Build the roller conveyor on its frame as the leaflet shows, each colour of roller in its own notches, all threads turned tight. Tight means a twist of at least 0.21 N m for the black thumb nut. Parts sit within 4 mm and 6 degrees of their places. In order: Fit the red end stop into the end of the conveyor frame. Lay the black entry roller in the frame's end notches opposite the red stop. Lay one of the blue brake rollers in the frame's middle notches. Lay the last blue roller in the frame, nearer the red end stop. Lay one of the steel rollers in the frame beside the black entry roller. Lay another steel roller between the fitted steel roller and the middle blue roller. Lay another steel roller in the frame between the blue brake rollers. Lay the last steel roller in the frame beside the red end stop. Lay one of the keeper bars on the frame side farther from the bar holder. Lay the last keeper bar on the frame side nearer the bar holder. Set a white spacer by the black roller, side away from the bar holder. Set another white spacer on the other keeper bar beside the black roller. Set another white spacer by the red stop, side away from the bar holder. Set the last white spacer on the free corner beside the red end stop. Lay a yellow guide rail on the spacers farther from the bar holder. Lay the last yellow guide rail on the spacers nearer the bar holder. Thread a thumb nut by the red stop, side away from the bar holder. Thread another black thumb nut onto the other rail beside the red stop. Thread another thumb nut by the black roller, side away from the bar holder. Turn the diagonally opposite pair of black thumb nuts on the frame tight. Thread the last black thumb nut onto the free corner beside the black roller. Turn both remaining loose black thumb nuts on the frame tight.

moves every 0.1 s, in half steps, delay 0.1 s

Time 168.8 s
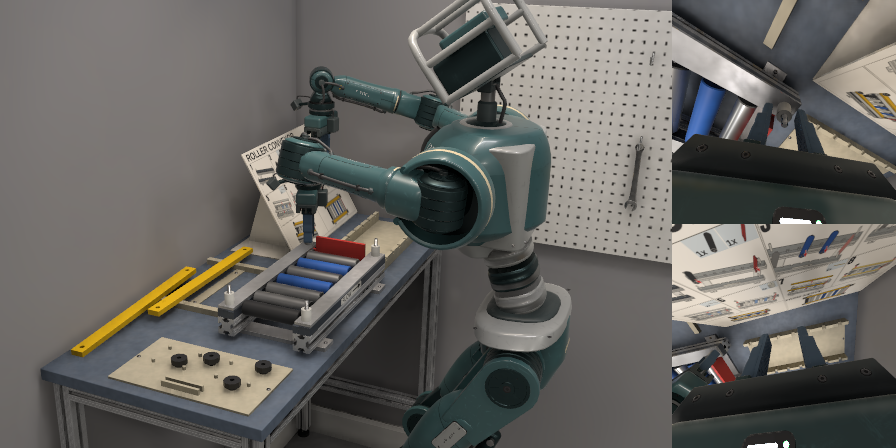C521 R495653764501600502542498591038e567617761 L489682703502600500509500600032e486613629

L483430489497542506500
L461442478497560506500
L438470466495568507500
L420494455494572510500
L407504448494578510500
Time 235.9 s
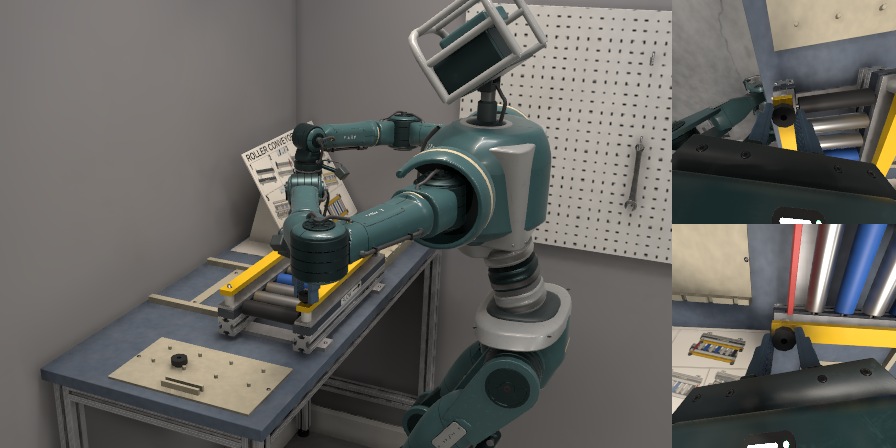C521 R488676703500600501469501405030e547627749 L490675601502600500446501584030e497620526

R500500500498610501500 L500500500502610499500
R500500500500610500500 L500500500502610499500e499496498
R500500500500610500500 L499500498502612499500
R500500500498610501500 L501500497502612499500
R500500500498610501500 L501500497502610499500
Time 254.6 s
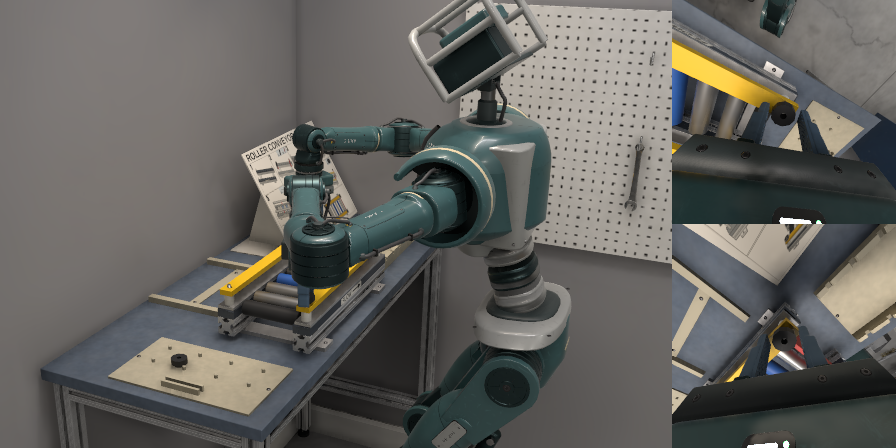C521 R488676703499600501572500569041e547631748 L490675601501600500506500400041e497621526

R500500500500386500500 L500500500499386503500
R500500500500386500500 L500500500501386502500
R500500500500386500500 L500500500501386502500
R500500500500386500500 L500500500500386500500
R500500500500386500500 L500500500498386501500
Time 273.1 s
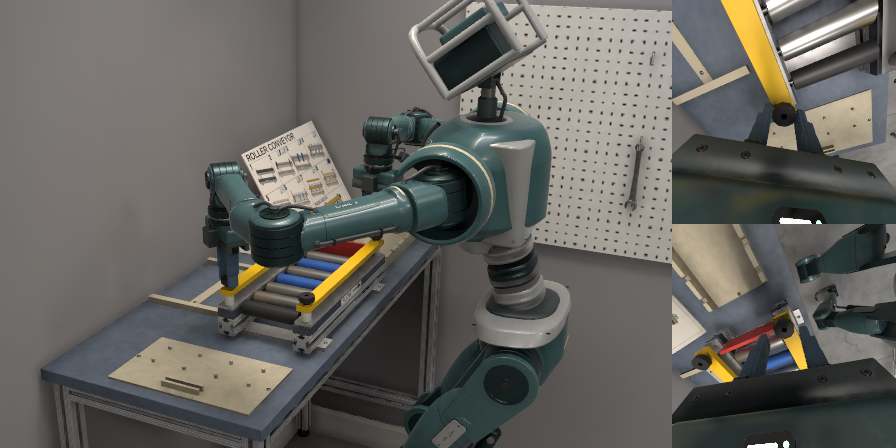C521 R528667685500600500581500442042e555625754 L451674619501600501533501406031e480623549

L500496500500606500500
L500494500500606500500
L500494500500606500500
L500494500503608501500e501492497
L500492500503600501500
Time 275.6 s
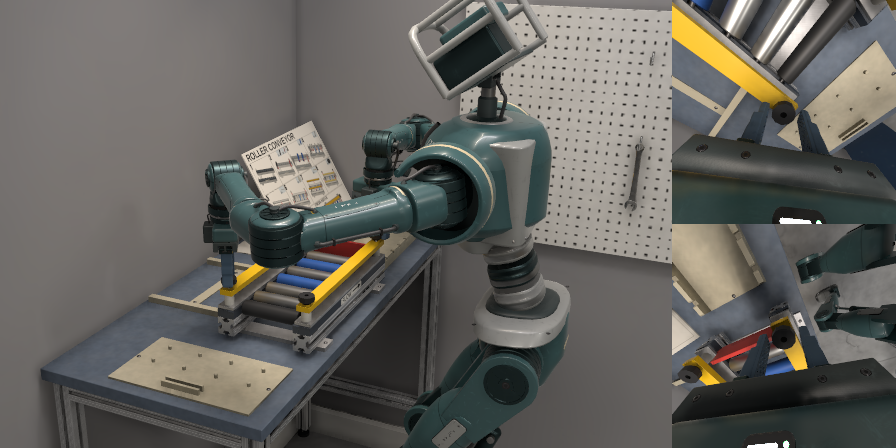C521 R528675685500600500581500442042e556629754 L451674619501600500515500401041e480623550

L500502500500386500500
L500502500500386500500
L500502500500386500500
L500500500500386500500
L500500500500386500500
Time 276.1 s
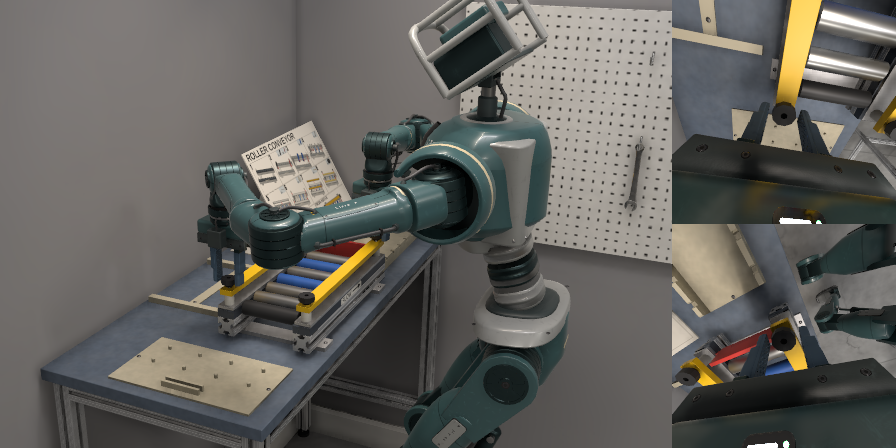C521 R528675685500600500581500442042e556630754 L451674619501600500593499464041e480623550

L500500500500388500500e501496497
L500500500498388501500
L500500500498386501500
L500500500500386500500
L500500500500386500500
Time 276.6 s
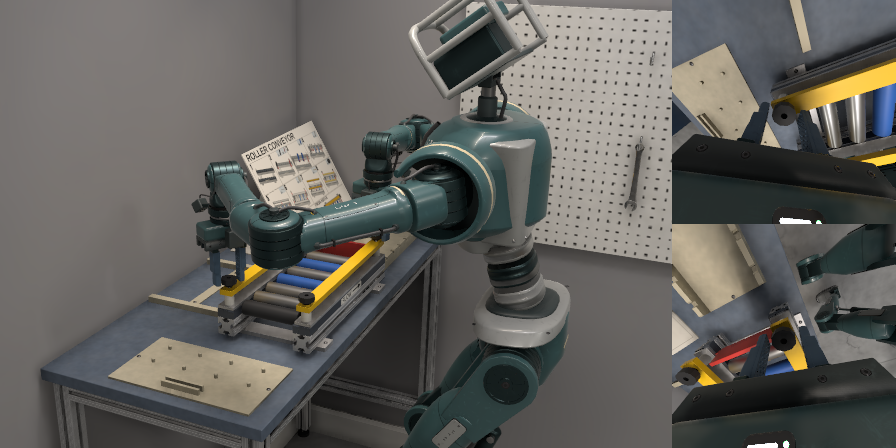C521 R528675685500600500581500442042e556630754 L451674619501600500571499570041e480624550

L500500500500386500500
L500500500500386500500
L500500500500386500500
L500500500498386501500e501496497
L500500500497386499500
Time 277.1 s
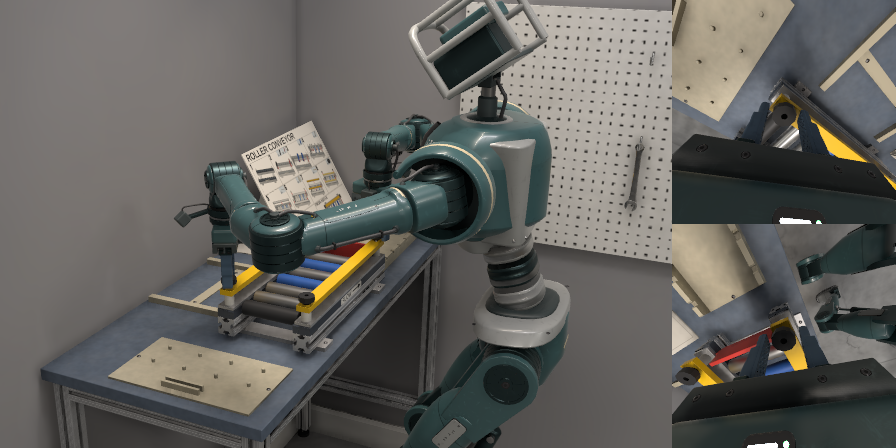C521 R528675685500600501581500442042e556630754 L451674619501600501475500597041e480625550

L500500500500386500500
L500500500500388500500
L500500500500388500500
L500500500500386500500
L500500500500394500500
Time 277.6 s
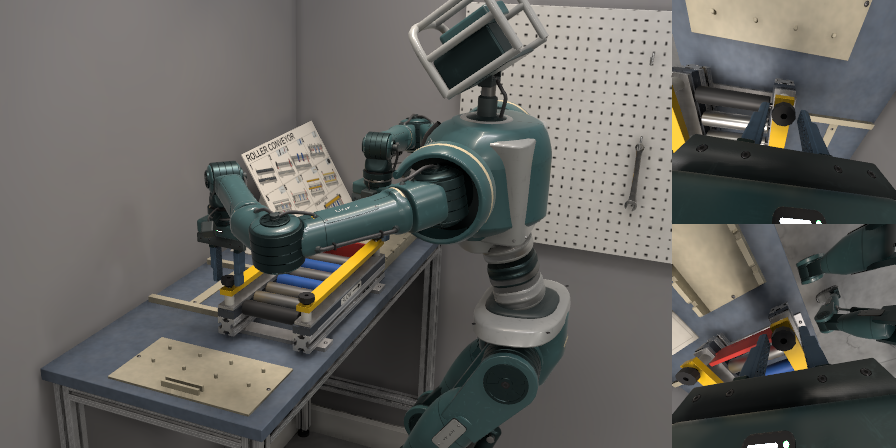C521 R528675685500600500581500442042e556630754 L451674619501600501407501538041e480625550

L500500500500432500500
hold
L500500500500496500500
hold
R500500500500500500460 L500500500500500500460
R500500500500500500460
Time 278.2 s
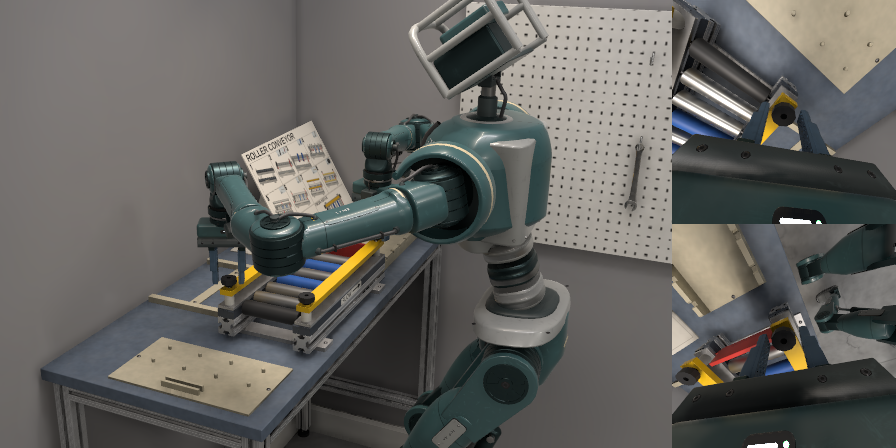C521 R528675685500600500581500442042e556630754 L451674619501600501400501498040e480626550

R500500500500500500460
hold
R500500500500508500500 L500500500500508500500
R500500500500546500500 L500500500500546500500e498492501
R500500500501588502500 L500500500500588500500
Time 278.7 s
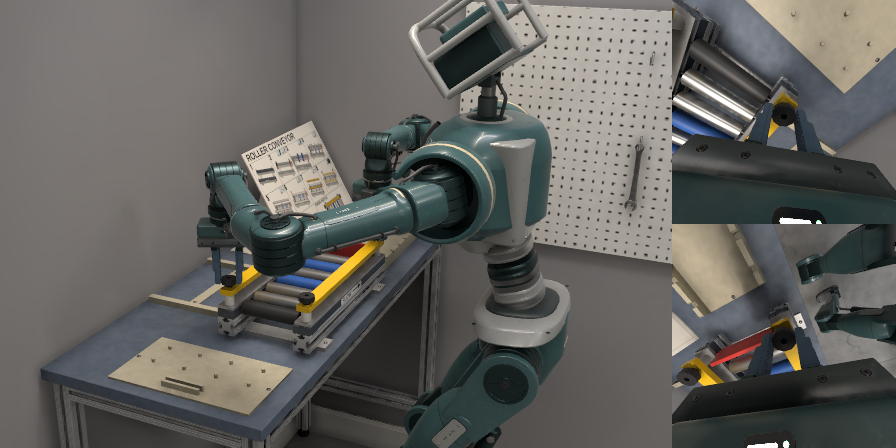C521 R528675685500600500580500440030e556630754 L451674619501600501400501500031e480626550

R500500500501608502500 L500500500500608500500
R500500500501610502500 L500500500500610500500
R500500500501610502500 L500500500501610502500
R500500500501610502500 L500500500501610502500
R500500500501610502500e500502500 L500500500501610502500
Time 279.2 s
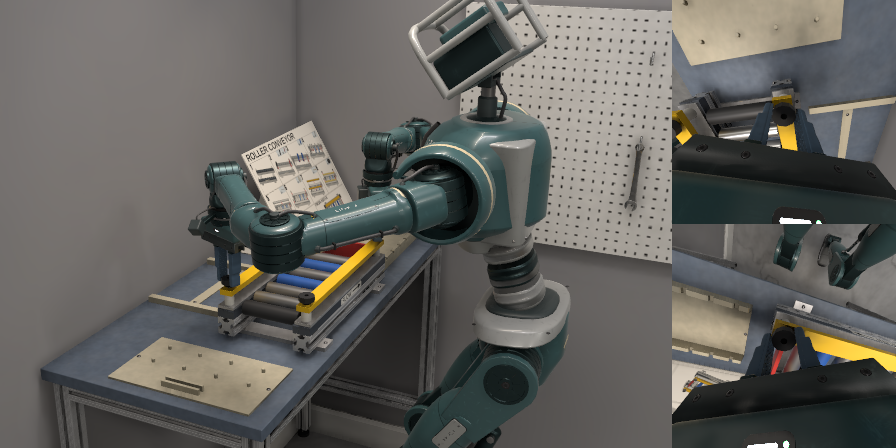C521 R528675685500600500502500400030e556632754 L451674619501600501439500579031e480625550

R500500500501610502500e497480504 L500500500501610502500
R502500499501610502500 L500500500501610502500e502492495
R502500499500610500500 L500500500501610502500
R502500499500610500500 L500500500501610502500
R500500500500610500500 L500500500501610502500
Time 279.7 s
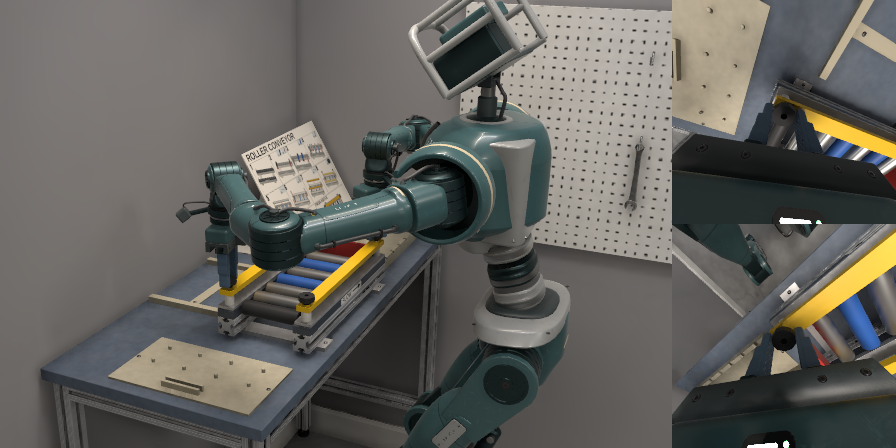C521 R528675685500600501411500454030e556631754 L451674619501600501543499590031e480624550

R500500500500610500500 L500500500503610501500
R500500500501610502500 L500500500503610501500
R500500500500610500500e499500498 L500500500501610502500
R500500500500610500500e499482503 L499500498500610500500
R500500500503610501500 L499500498500610500500
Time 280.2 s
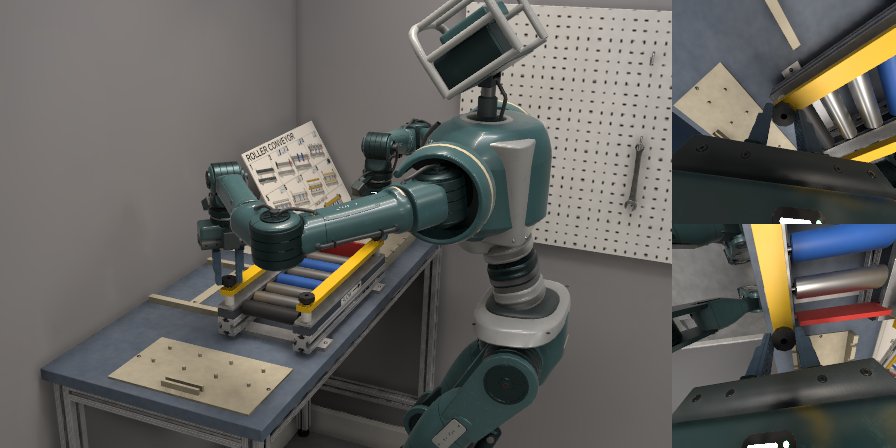C521 R528675685501600500414500550030e556631754 L451674619501600501599499512031e480624549

R500500500503612501500 L499500498501610502500
R500500500501612502500 L499500498501610502500
R500500500501610502500e500502500 L499500498501610502500
R500500500502610499500 L499500498501610502500e501494497
R500500500502610499500 L499500498501610502500
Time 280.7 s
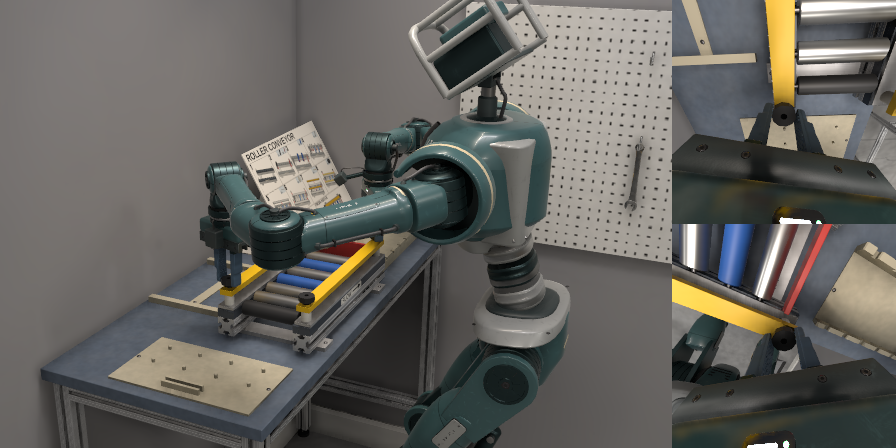C521 R528675685501600500497500600030e556632754 L451674619501600501563500422031e480623549

R500500500503610501500 L499500498501608502500
R500500500503610501500 L499500498503608501500
R500500500502610499500e496490502 L500500500503610501500
R500500500502610499500 L500500500503610501500e501496497
R500500500502610499500 L500500500503610501500
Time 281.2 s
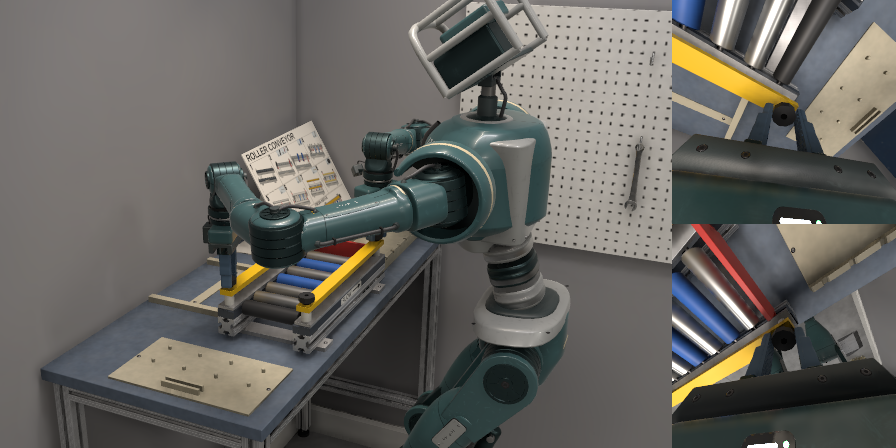C521 R528675685500600500583500556030e557631754 L451674619501600501468501405031e480623549

R500500500502602499500 L500500500502602499500
R500500500502566499500 L500500500500566500500
hold
R500500500500504500500
hold
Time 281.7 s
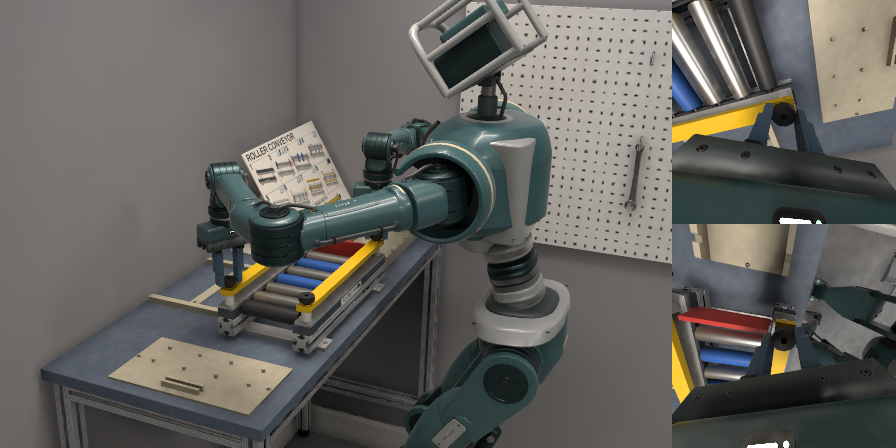C521 R528676685500600500600500500030e557632754 L451674619501600501421501439031e480622549

R500500500500496500511 L500500500502496499510
R500500500500474500500 L500500500500474500500
R500500500500446500500e496486502 L500500500500446500500
R500500500500418500500 L500500500500418500500e501498497
R500498500500398500500 L500500500500398500500
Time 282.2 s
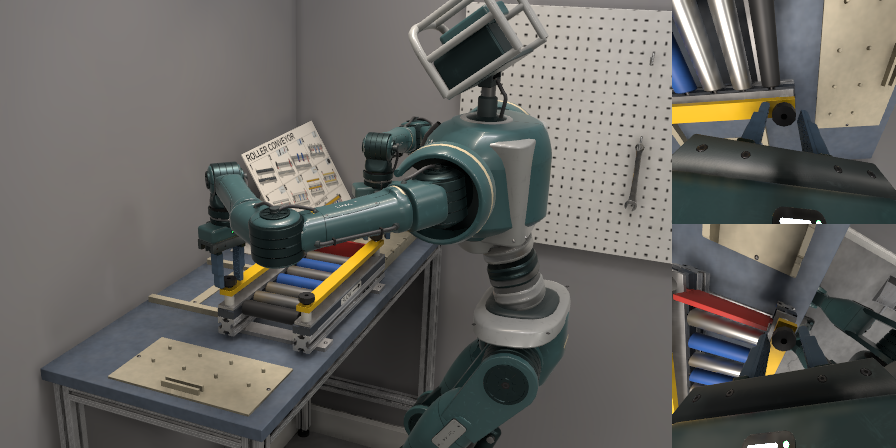C521 R528676685500600500594500535041e556630754 L451675619501600501447501415041e480623549

R500498500500390500500 L500498500500390500500
R500500500500386500500 L500500500500386500500
R500500500500386500500 L500500500500386500500
R500500500500386500500 L500500500500386500500
R500502500500386500500 L500500500500386500500
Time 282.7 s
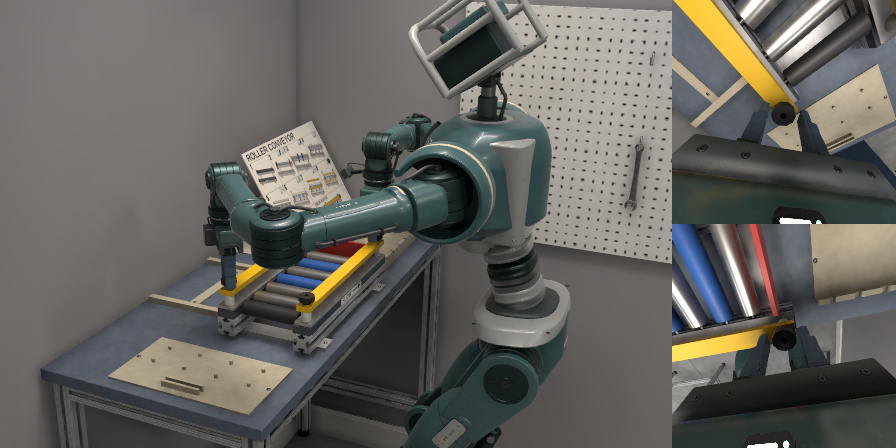C521 R528675685500600500518500598041e556629754 L451674619501600501546501411041e480623549

R500502500500386500500 L500500500500386500500e497496504
R500500500500386500500e499488503 L500500500499386498500
R500498500500388500500 L500498500500388500500
R500498500500388500500 L500500500500388500500
R500502500500386500500 L500502500500386500500
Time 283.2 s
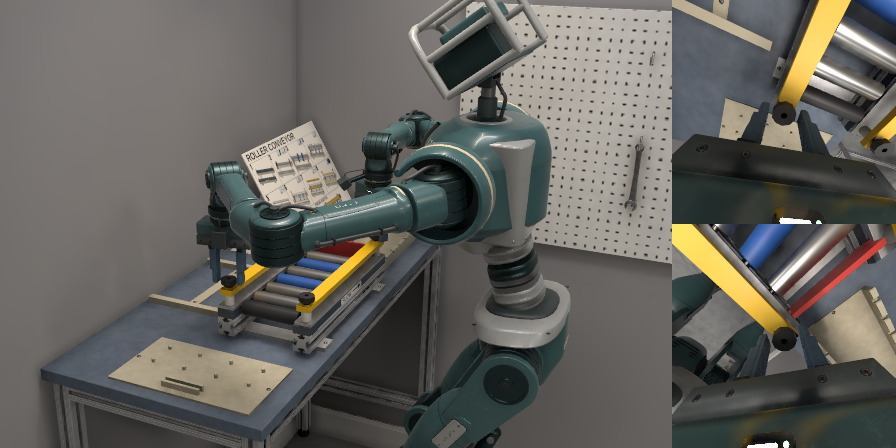C521 R528675685500600500432500573041e556627754 L451674619501600501599499484041e480623549

R500500500498386501500 L500500500500386500500
R500500500500386500500 L500500500498386501500
R500500500500386500500e502490504 L500500500499386498500
R500500500500386500500 L500500500500386500500
R501500502500386500500 L500500500500386500500
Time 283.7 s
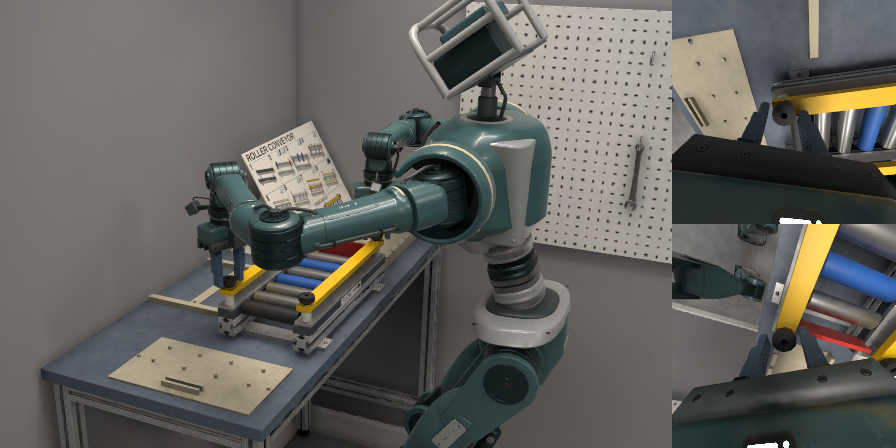C521 R528675685500600500406500467041e556625755 L451674619501600500555499584041e480624550

R502500499500386500500 L500500500500388500500
R500500500500386500500 L500500500500386500500
R500500500500386500500 L500500500497386499500
R500500500500388500500 L500500500499386498500e497498504
R500500500500388500500e497488499 L500500500500386500500
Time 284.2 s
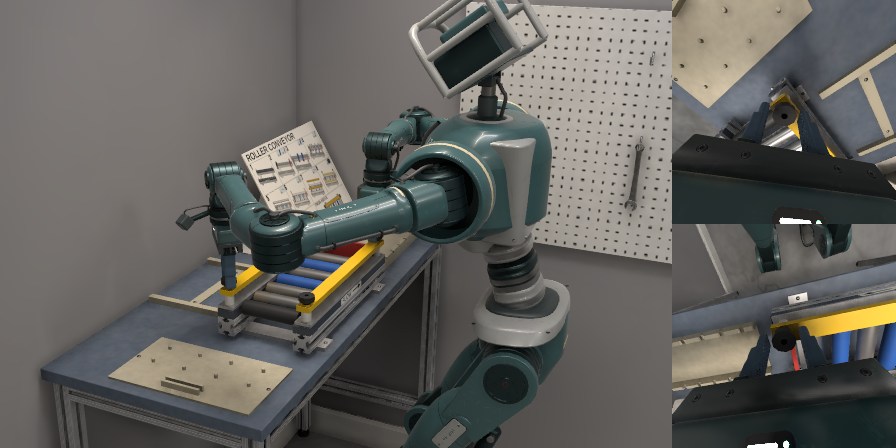C521 R528676685500600500481500402041e556624755 L451674619502600501455500590041e480625550

R500500500502386499500 L500500500498386501500
R500498500500386500500 L500500500500386500500
R500500500500386500500 L500500500500388500500
R500500500500394500500 L500500500500396500500
R500500500500434500500 L500500500500434500500
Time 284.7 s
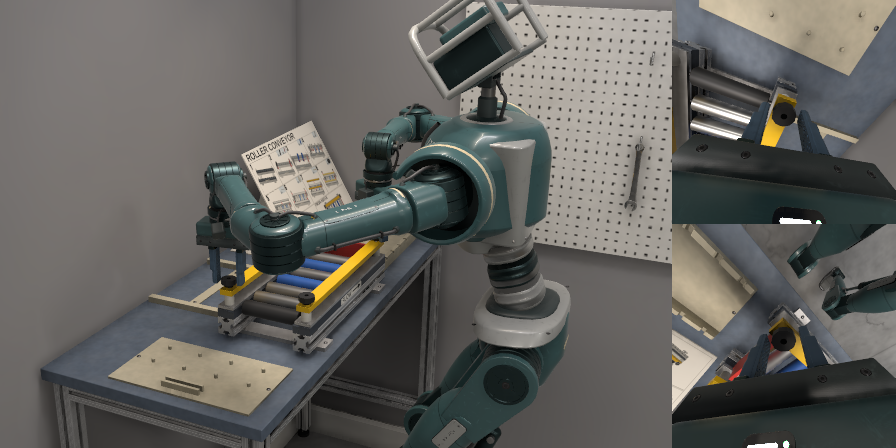C521 R528675685500600500567500426041e556623755 L451674619501600501402501518041e480626550

R498500501500476500500 L500500500499474498500
R500500500500496500500
L500500500500500500500
R500500500500500500460 L500500500500500500460
hold
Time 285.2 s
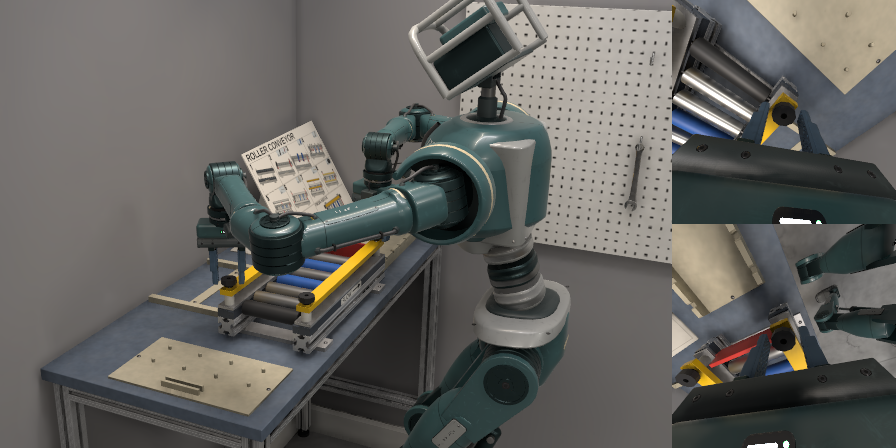C521 R528675685500600500581500441041e556623755 L451674619502600501400502497041e480626550

hold
hold
R500500500500508500500 L500500500500508500500
R500500500500546500500 L500500500501546502500
R500500500500588500500e500498500 L500500500501588502500
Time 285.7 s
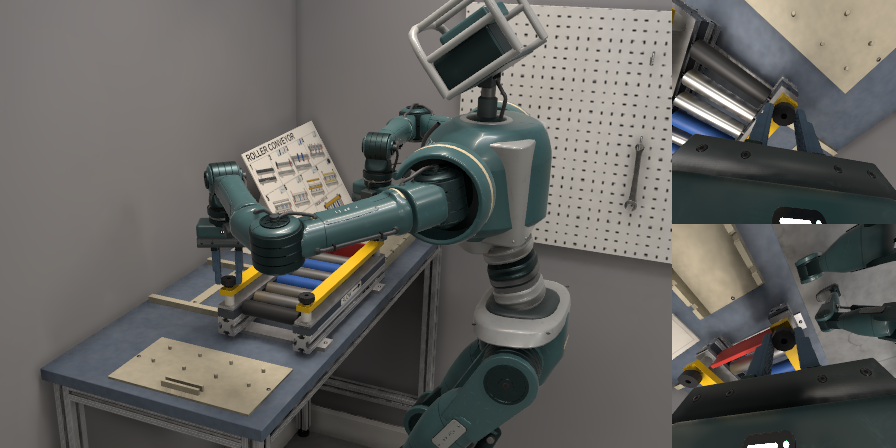C521 R528675685500600500572500431029e556623755 L451674619502600501401502511030e480626550

R500500500500608500500 L500502500503608501500
R500500500500610500500 L500502500503610501500
R500500500500610500500 L500500500503610501500e502492495
R500500500500610500500 L500500500503610501500
R502500499502610499500 L500500500503610501500
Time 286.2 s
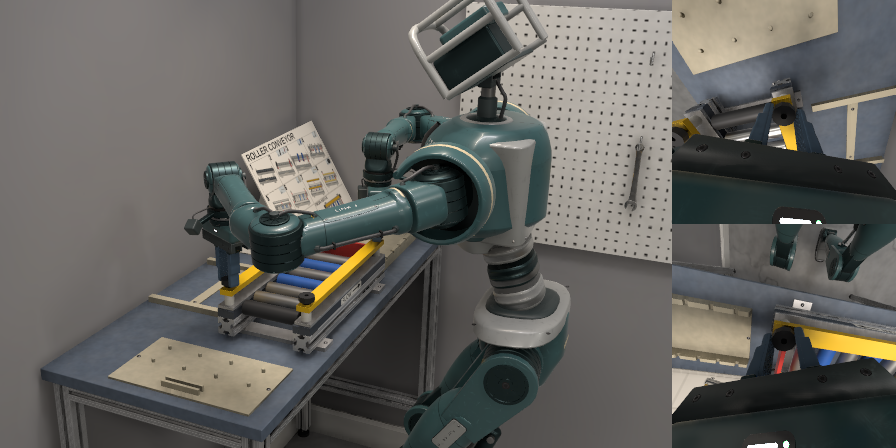C521 R528676685500600500481500402029e556624755 L451674619502600500455501589030e480625550

R502500499502610499500 L500500500503610501500
R502500499500610500500 L500500500504610500500
R500500500500610500500 L502500499504610500500
R500500500500610500500 L502500499504610500500
R502500499500610500500e500500500 L502500499504610498500
